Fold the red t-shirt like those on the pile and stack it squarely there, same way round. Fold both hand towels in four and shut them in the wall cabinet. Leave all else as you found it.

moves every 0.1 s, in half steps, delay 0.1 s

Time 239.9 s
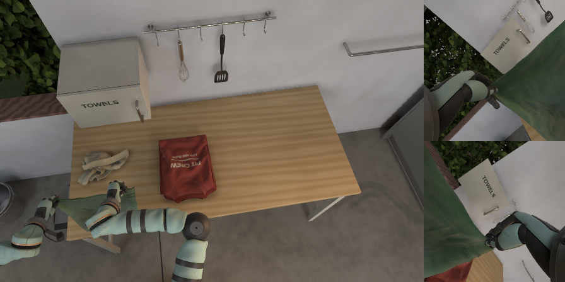C562 R419756337521592535485468594000t513533605i519543606m504532601e488727297 L360758322495595531515532406000t519443597i517434605m505473599e298735254

R502460499e500454497 L500460497e503464500
R503464498e500458497 L502466496e501466502
R503470498e500462500 L503470498500500500500e501470502
R502482499e497474500 L502482499
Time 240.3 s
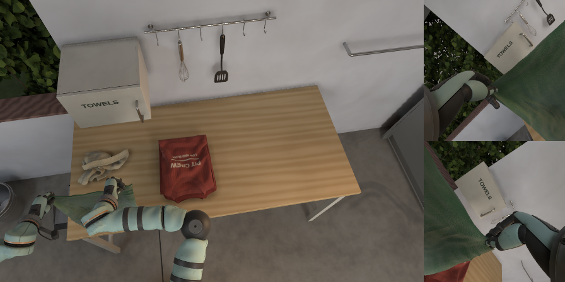C562 R419747337521592534485469594000t513533605i519543606m504532601e489714296 L360750322495595531515532406000t519443597i517434605m505473599e299725254

Re499488498 L500492497
hold
R502494496
hold
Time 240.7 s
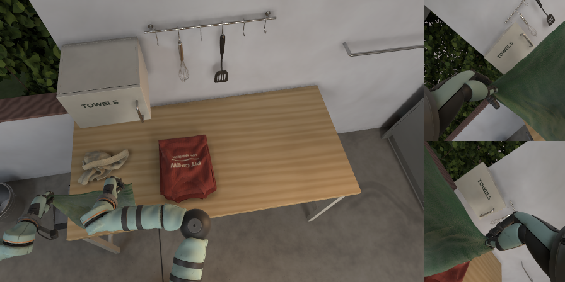C562 R419747337520592534485469594000t513533605i519543606m504532601e488712296 L360749322495595531515531406000t519443597i517434605m505473599e299725253

hold
hold
hold
hold
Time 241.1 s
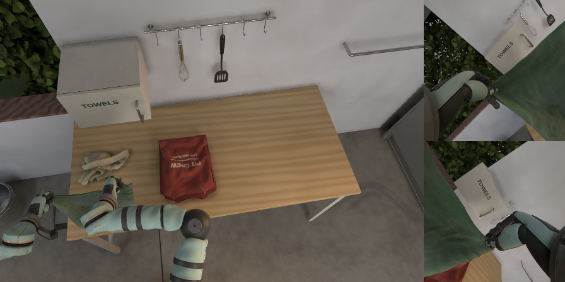C562 R419746337520592534485469594000t513533605i519543606m504532601e489712296 L360749322495595531515532406000t519443597i517434605m505473599e299725253

hold
hold
hold
hold
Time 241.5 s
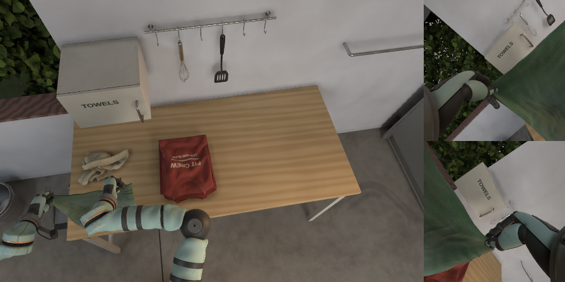C562 R419746337520592534485469594000t513533605i519543606m504532601e489712296 L360749322495595531515531406000t519443597i517434605m505473599e299725253

hold
hold
hold
hold
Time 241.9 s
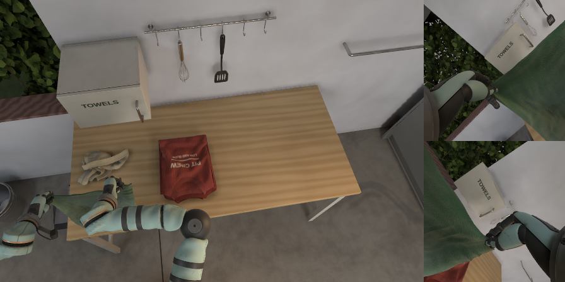C562 R419746337520592534485469594000t513533605i519543606m504532601e489712296 L360749322495595531515532406000t519443597i517434605m505473599e299724253

hold
hold
hold
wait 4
B500497496
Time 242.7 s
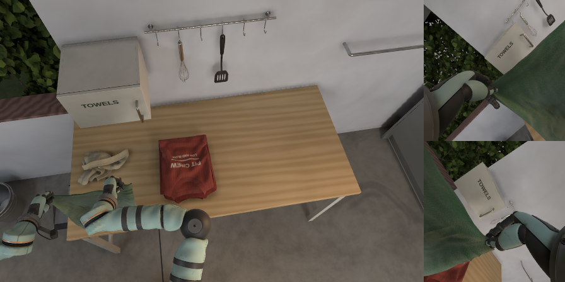C562 R419746337520592534485469594000t513533605i519543606m504532601e489712296 L360749322495595531515532406000t519443597i517434605m505473599e299724253

B502493487
B504487477
R511498502500500500500 L511496502 B505481467
L515496504498500501500 B507476458
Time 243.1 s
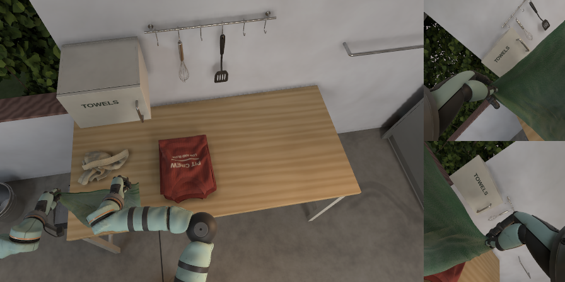C562 R431746338523592533491469595000t513533605i519543606m504532601e500712293 L371749327498595531509532406000t519443597i517434605m505473599e307724264

L513496501 B508471449
B509466442
B509463436
B510460431
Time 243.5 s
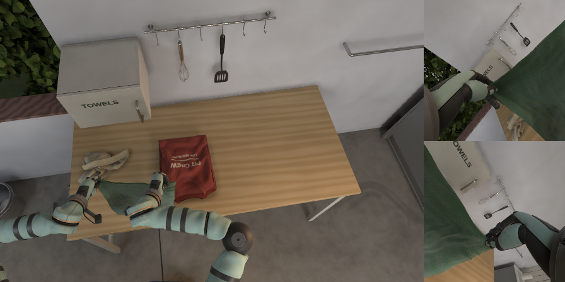C562 R469746340528592528508469595000t513533605i519543606m504532601e527712283 L408749339502595531492531405000t518442597i517434605m505473599e332724287

B510458426
B510456423
B510454421
B511454420
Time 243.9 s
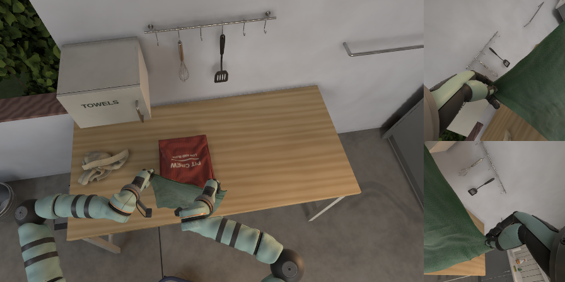C562 R510746333533592522527469591000t513533605i519543606m504532601e551712268 L450749344509595530473531409000t518442597i517434605m505473598e361724306

B511455421
B511456424
B510458428
B509461432
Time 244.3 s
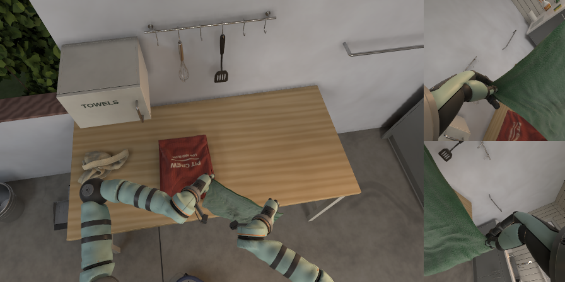C562 R557746313537592513548469582000t513533605i519543606m504532601e581712240 L502749339515595527452531418000t518442597i517434605m505473598e405724323

B509465438
B508468444
Lt500484487 B507473452
B506478461
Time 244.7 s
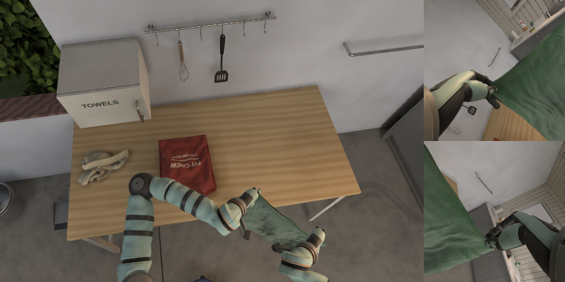C562 R592746288539592506563469571000t513533605i519544606m504532601e603712208 L542749324520595523437531429000t518442597i517433605m505473598e450724329

B505483471
B503488480
B502494490
hold
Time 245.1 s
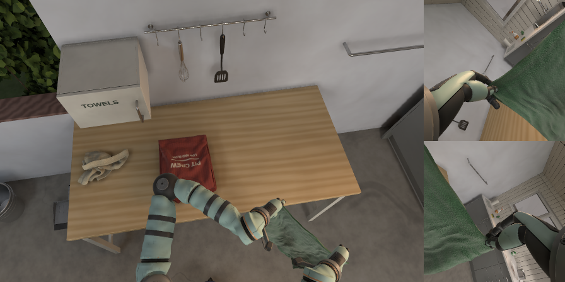C562 R602746279539592503568469567000t513533605i519544606m504532601e607712199 L555749318522595522432531433000t518442597i517433605m505473598e463724329

hold
hold
hold
hold
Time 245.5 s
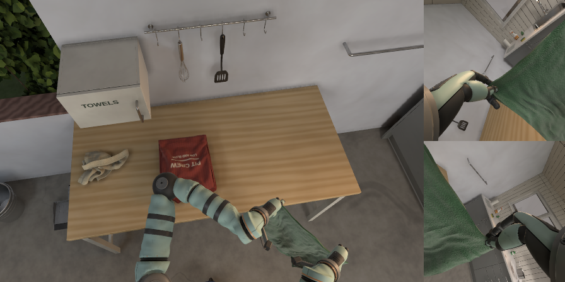C562 R600746280540592503568469567000t513533605i519544606m504532601e608712199 L553749319522595522432531433000t518442597i517433605m505473598e463724329

hold
R501498494
hold
hold
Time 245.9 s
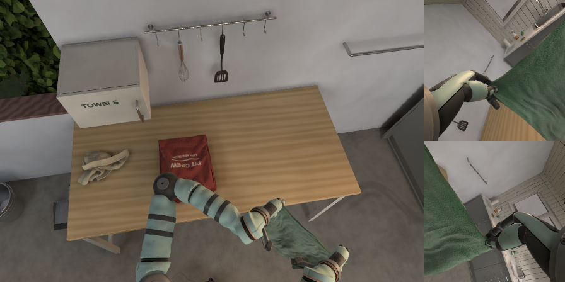C562 R601746279540592503568469567000t513533605i519544606m504532601e608712199 L554749318522595522432531433000t518442597i517433605m505473598e463724329

hold
hold
hold
hold
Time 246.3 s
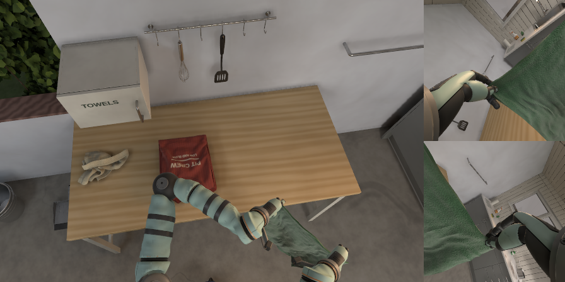C562 R601746280540592503568469567000t513533605i519544606m504532601e607712199 L554749319522595522432531433000t518442597i517433605m505473598e463724329

hold
hold
hold
hold
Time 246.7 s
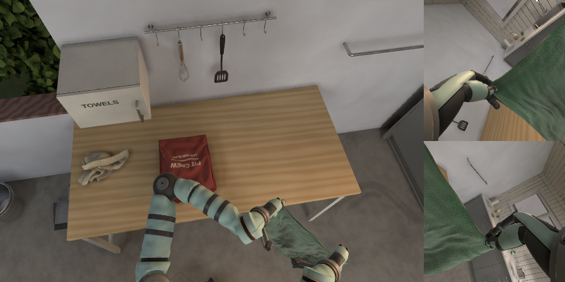C562 R601746279540592503568469567000t513533605i519544606m504532601e607712199 L554749318522595522432531433000t518442597i517433605m505473598e463724329

hold
hold
hold
hold
hold
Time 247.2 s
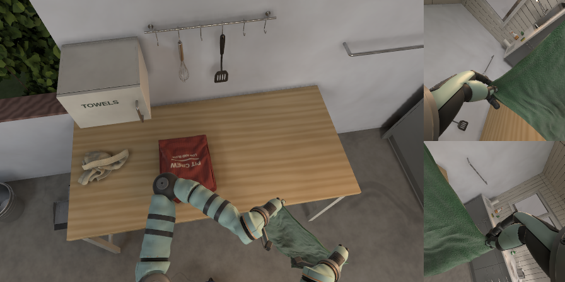C562 R601746279540592503568469567000t513533605i519544606m504532601e607712199 L554749319522595522432531433000t518442597i517433605m505473598e463724329

hold
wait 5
B503504499
B509514497
B516526494
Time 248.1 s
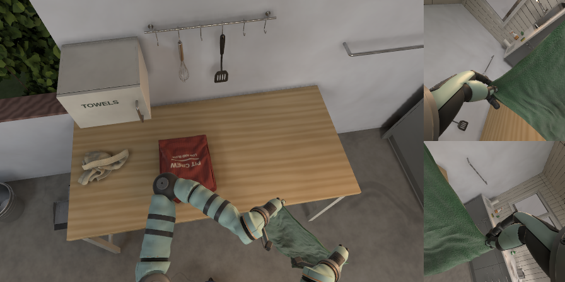C562 R601746279540592503568469567000t513533605i519544606m504532601e607712199 L554749318522595522432531433000t518442597i517433605m505473598e463724330

B523536492
B529544490
B532548489
B532549489
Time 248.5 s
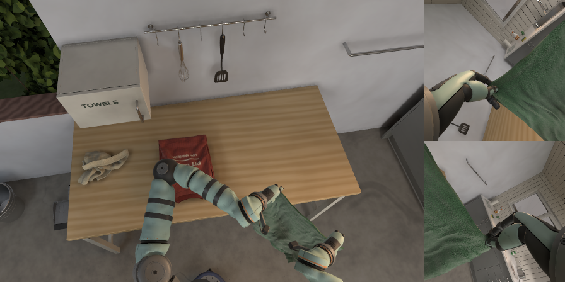C562 R598746297540592502570469565000t513533605i519544606m504532601e602712220 L553749337523595521430531435000t518442597i517433605m505473598e462725354

B530547490
B526541491
B520531493
B513520496
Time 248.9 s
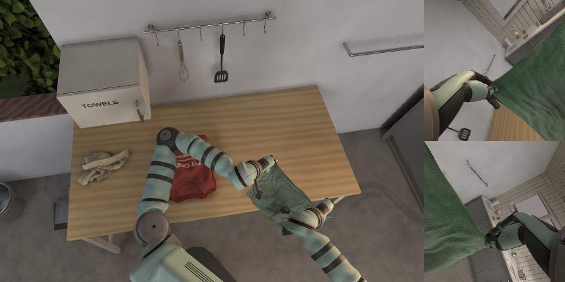C562 R597747317540592500571469563000t513533605i519544606m504532601e599712234 L552750359523595520429531437000t518442597i517433605m505473598e462724372

hold
B501501499
B500500499
B501502500
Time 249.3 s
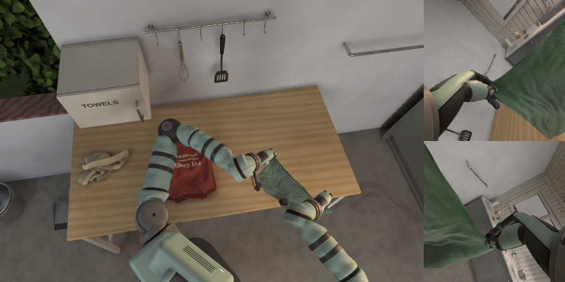C562 R596746320540592500572469562000t513533605i519544606m504532601e598712238 L552749362523595520428531438000t518442597i517433605m505473598e463724378

B502503500
B502503499
B503504499
B503505499
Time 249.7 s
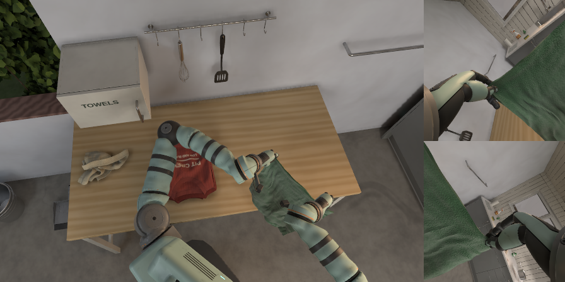C562 R596746322540592500572469562000t513533605i519544606m504532601e598712241 L552749364523595520428531438000t518442597i517433605m505473598e462724380

B503506499
B504506498
B504506498
B504507499
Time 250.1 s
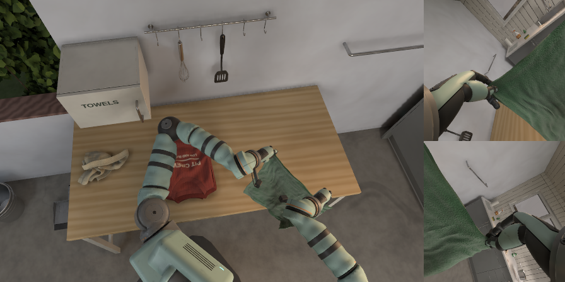C562 R596746324540592500572469562000t513533605i519544606m504532601e597712243 L552749366524595520428531438000t518442597i517433605m505473598e462724383

B505508499
B506508498
B506508498
B505509498
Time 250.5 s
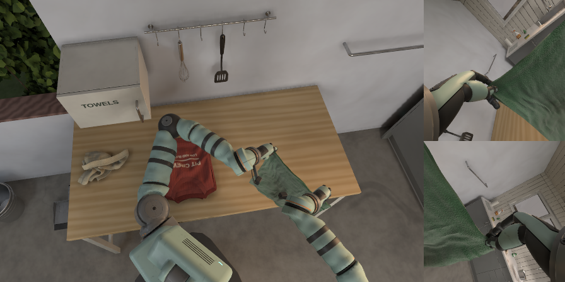C562 R596746328540592500572469561000t513533605i519544606m504532601e597712247 L552749370524595520427531439000t518442597i517433605m505473598e462724388

B505509498
B506509498
B506509498
B506509498
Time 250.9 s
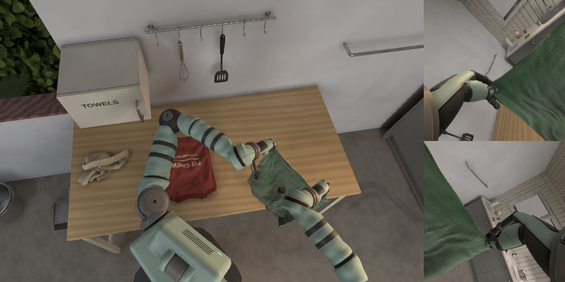C562 R595746331540592500573469561000t513533605i519544606m504532601e596712251 L552749374524595520427531439000t518442597i517433605m505473598e462724392

B505509498
B505509498
B506508498
B506508498
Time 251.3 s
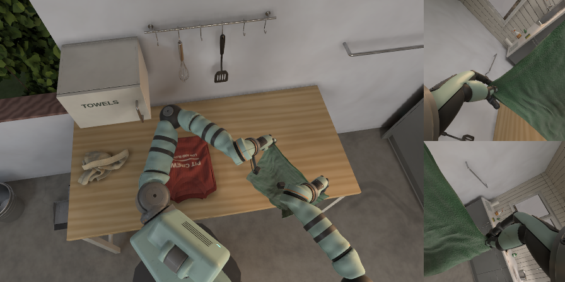C562 R595746335540592499573469561000t513533605i519544606m504532601e595712255 L552749378524595520427531439000t518442597i517433605m505473598e463724397

B505508498
B504508498
B504507499
B504506499
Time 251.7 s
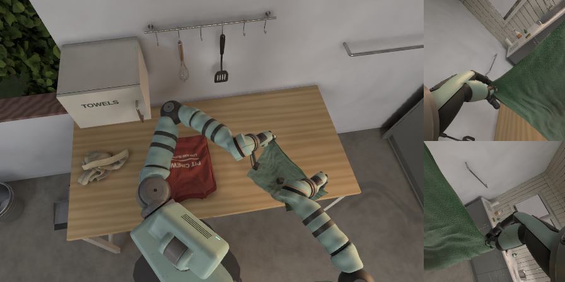C562 R595746339540592499574469560000t513533605i519544606m504532601e594712258 L552749382524595520426531440000t518442597i517433605m505473598e463724401

B504506499
B504505499
B503505499
B502504499
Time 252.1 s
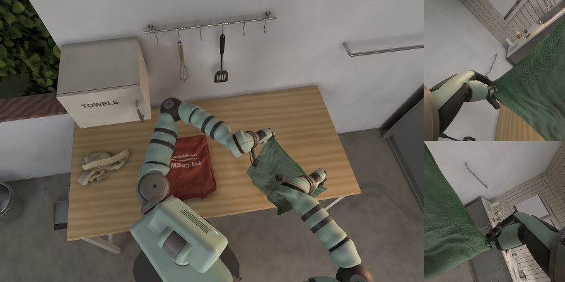C562 R595746341540592499574469560000t513533605i519544606m504532601e594712261 L552749385524595520426531440000t518442597i517433605m505473598e463724404

B502503499
B502502499
B501502499
hold
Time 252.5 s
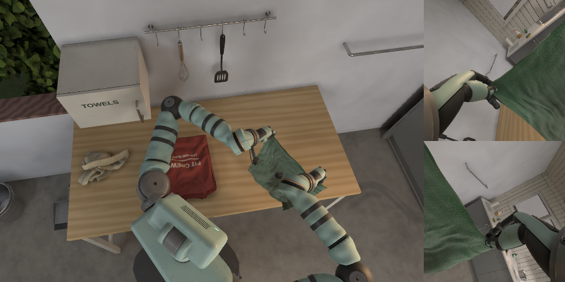C562 R595746343540592499574469560000t513533605i519544606m504532601e594712262 L552749386524595519426531440000t518442597i517433605m505473598e463724405

hold
hold
hold
hold
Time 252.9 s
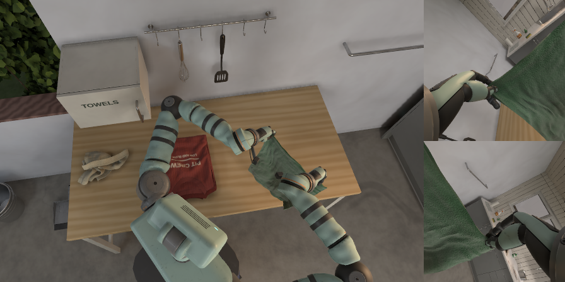C562 R595746343540592499574469560000t513533605i519544606m504532601e594712262 L552749386524595519426531440000t518442597i517433605m505473598e463724405

hold
hold
hold
hold
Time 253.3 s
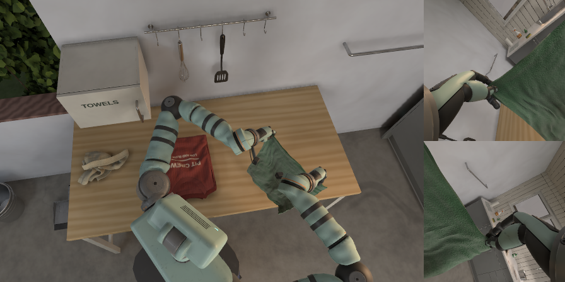C562 R595746343540592499574469560000t513533605i519544606m504532601e594712262 L552749386524595519426531440000t518442597i517433605m505473598e463724405

hold
hold
hold
hold
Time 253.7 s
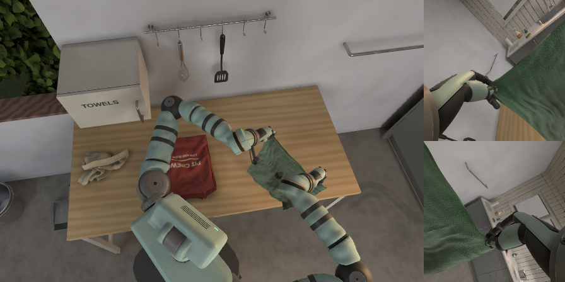C562 R595746343540592499574469560000t513533605i519544606m504532601e594712262 L552749386524595519426531440000t518442597i517433605m505473598e463724405

hold
hold
hold
hold
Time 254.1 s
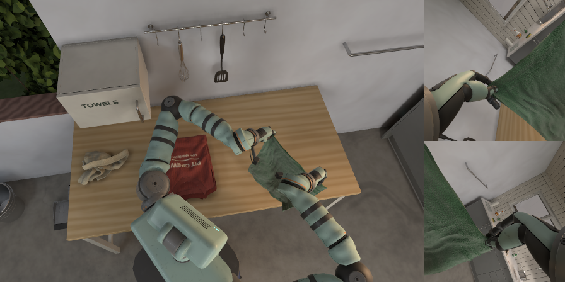C562 R595746343540592499574469560000t513533605i519544606m504532601e594712262 L552749386524595519426531440000t518442597i517433605m505473598e463724405

hold
hold
R498502497 L498500497
R498514497e498510501 L498514497e503520500
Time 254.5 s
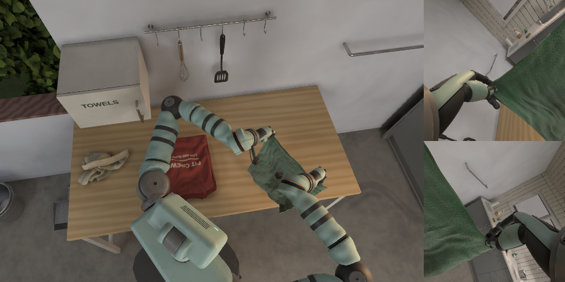C562 R595746343540592499574469560000t513533605i519544606m504532601e594712262 L552749386524595520426531440000t518442597i517433605m505473598e463724405

R499530498e497520500 L499532498e503536500
R499546498e498536501 L499546498e503550500
R499548498e501540502 L499548498e504552502
R499536498e500532500 L500536497e503540500
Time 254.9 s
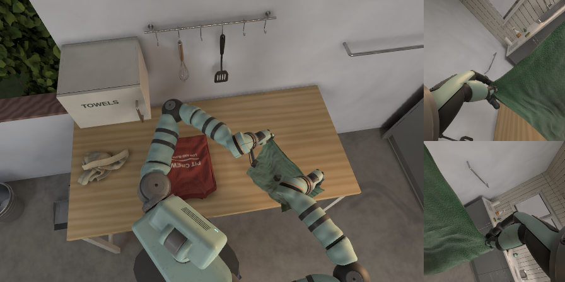C562 R595754343540592499574469560000t513533605i519544606m504532601e593716262 L552756386524595519426531440000t518442597i517433605m505473598e463731406

R499532498e500530500 L499530498e503536500
R499532496e500532500 L498532497e502540503
R497520495e499524498 L498520497e504534502
Re499508498
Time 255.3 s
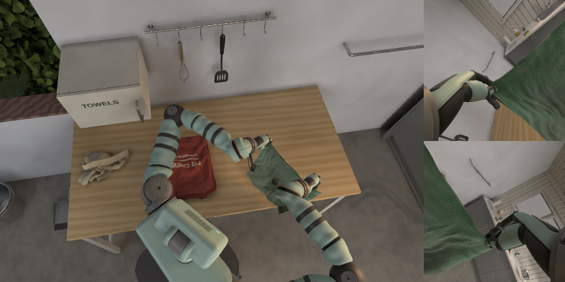C562 R595763343540592499574469560000t513533605i519544606m504532601e594724262 L553766386524595519426531440000t518442597i517433605m505473598e463740406

R498496497 L498496497
hold
hold
hold
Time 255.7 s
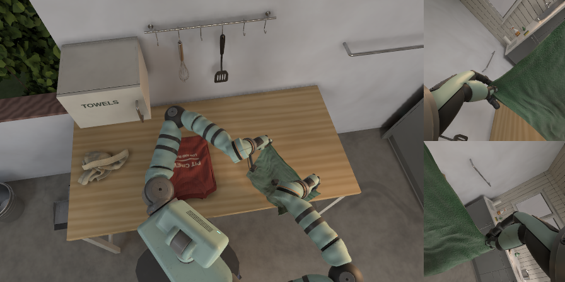C562 R595764343540592499574469560000t513533605i519544606m504532601e593724262 L552766386524595520426531440000t518442597i517433605m505473598e464742406

R483498504501506502500 L496500512500508500500
R466496511501514502500 L492500527500514500500
R459496514501516502500 L487500534498516501500
R457496515500516503500 L487500534498518501500
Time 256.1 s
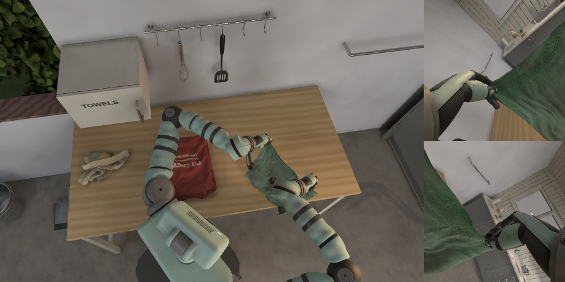C562 R592764344539592497577469556000t513533605i519544606m504532601e591722266 L552766389525595518423531444000t518442597i517433605m505473598e459743407

R459496514500518503500 L487500531500518503500
R460496513501518502500 L491498528501516502500
R462496512501516502500 L493498529500516500500
R462496509501516504500 L493500529498516501500
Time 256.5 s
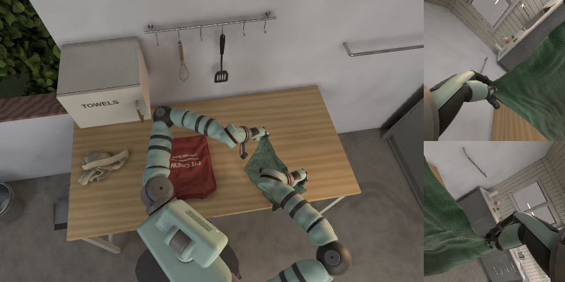C562 R582763348537593492585470544000t513533605i519544606m504532601e581714278 L550767397526596514415529456000t518442597i517433605m505473598e449745408

R462496509501516504500 L492500530498516501500
R462496512501516502500 L491498528500518500500
R462496512501516502500 L491500528501518502500
R462494512501516502500 L492498530501516502500
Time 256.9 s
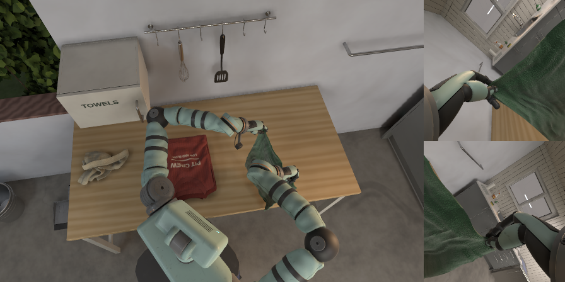C562 R573763351533593488590472533000t513533605i519544606m504532601e572709286 L548767404526596510410528467000t518442597i517433605m505473598e443746407

R462496512502516503500 L493498529498516501500
R464496511501516504500 L493500529498516501500
R464496511500516503500 L491500528501516502500
R465498510501514502500e448488527 L494502526501516502500
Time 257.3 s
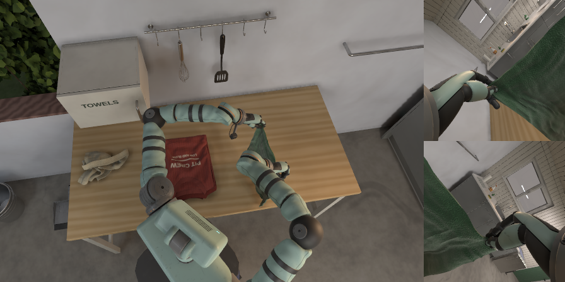C562 R565763354530594485594474521000t513533605i519544606m504532601e561706292 L546768412526596506406527479000t518442597i517433605m505473598e441747407

R485512506502508503500e474500518 L503514515500510503500
R508528501501502504500 L512528504499504506500
R520536498499500506500 L519534499
R522538497499500506500 L520536498501500504500
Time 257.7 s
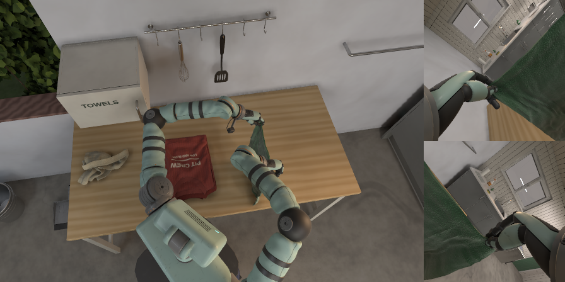C562 R563767356527595483596476516000t513533605i519544606m504532601e560708295 L547773415524597503404524485000t518442597i517433605m505473598e444750407

R526534499 L524532500501498504500
R528530502500500503500 L528530502
R531528503 L531528503500500503500
R533528502501500502500 L533526502
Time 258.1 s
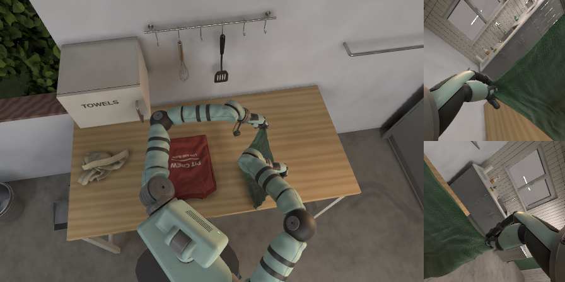C562 R568774357524595482596479516000t513533605i519544606m504532601e563712296 L552780416521598504404522484000t518442597i517433605m505473598e448753408

R533528502502500503500 L533526502500500503500
R533528502501500504500e527540501 L533528502
R534528500 L533526502501500502500
R534528500 L533526502501500502500
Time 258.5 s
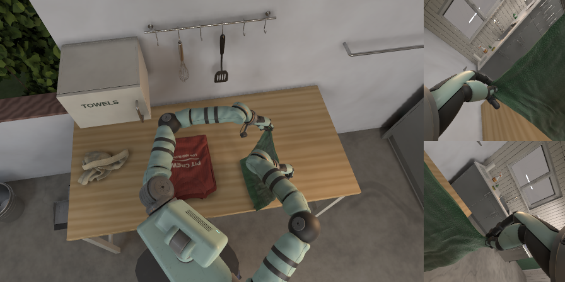C562 R576782358521596482597481515000t513533605i519544606m504532601e570721295 L561788417519598503403519484000t518442597i517433605m505473598e458759407

R533528502500498503500 L533528502500500503500
R530526501i494472483 L528526502
R519516499 L517514500
hold
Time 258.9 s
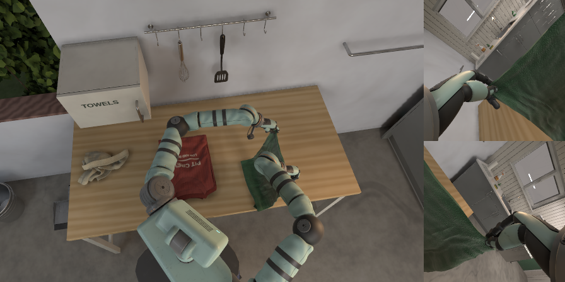C562 R583788359520596482597483516000t513533605i519544606m504532601e573726295 L567794418517598502403518485000t518442597i517433605m505473598e464761406

hold
hold
hold
L500496497501500502500
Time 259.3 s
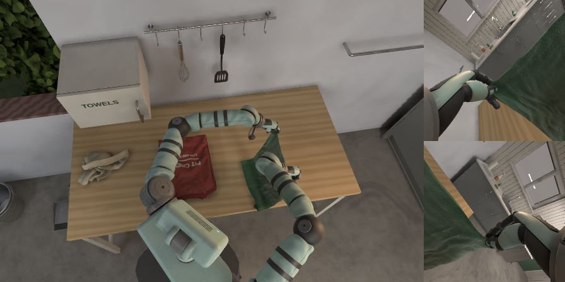C562 R584789359520596482597483516000t513533605i519544606m504532601e573727295 L567794418518598502403518484000t518442597i517433605m505473598e465762406

L502496496
hold
hold
R499496496
